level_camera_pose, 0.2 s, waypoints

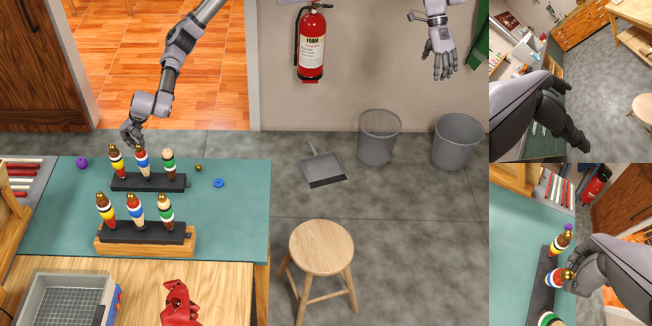R -450 1259 1268, 17 98 -10, -86 20 47, 20, tips 11 26 124, 22 61 124, 5 62 125, -12 43 56, -28 40 51. L 595 1048 1391, 0 100 0, -19 0 98, 96, tips 15 12 123, 26 -105 124, 5 -106 125, -16 -106 122, -40 -102 103. Base. Camera 1482, -3 73 68, 100 5 0
R388815567517598490414520547020t500500500i500500500m500500500r500500500l500500500 L649762598500600500481500598096t500500500i500500500m500500500r500500500l500500500 B500500500

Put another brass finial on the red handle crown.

R388815567510598483446520582006t507523493i500495498m500489495 L649762597500600500481500598096
